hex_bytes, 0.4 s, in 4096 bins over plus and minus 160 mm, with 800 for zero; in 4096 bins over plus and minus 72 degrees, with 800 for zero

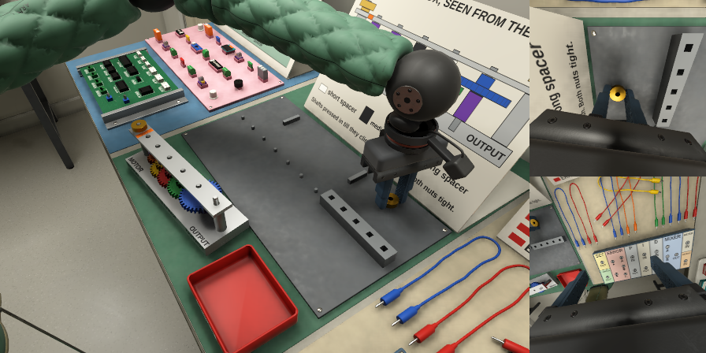R 227 202 84, 0 100 0, 51 0 -86, 110. L 188 468 422, 0 100 0, -95 0 -31, 26. Camera 485, -3 70 72, 100 4 0

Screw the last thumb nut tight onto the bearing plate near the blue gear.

8028008018008008000007ED86F6567FB7FD7C7FFF
